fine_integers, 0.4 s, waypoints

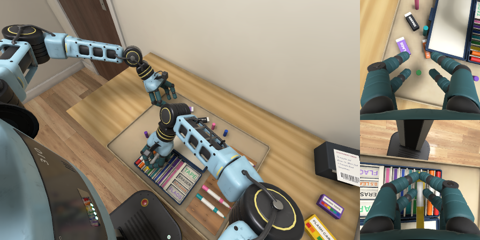R 280 62 853, -50 6 -86, -22 96 19, 0, tips 19 -8 130, 19 5 130, -19 12 131, -19 -13 132. L 487 219 879, 20 -54 -82, -93 -36 1, 36, tips 19 26 131, 19 -26 131, -19 -26 131, -19 26 131. Base. Camera 225 -176 1431, 35 43 -83, 75 -67 -3
28009,6216,85273,3582,-25993,-1811,0,1858,-782,13033,1857,536,13036,-1857,1232,13147,-1857,-1274,13171,48699,21919,87921,22316,-15172,7026,3600,1857,2591,13116,1857,-2629,13140,-1857,-2570,13113,-1857,2599,13139,0,0,0

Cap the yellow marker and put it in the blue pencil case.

27093,7925,82696,3297,-24442,-1969,0,1858,-658,12955,1857,219,12872,-1857,555,12881,-1857,-577,12876,48767,22440,85643,22462,-15130,7073,3615,1857,2631,13093,1857,-2636,13134,-1857,-2565,13138,-1857,2539,13124,-20,7,1
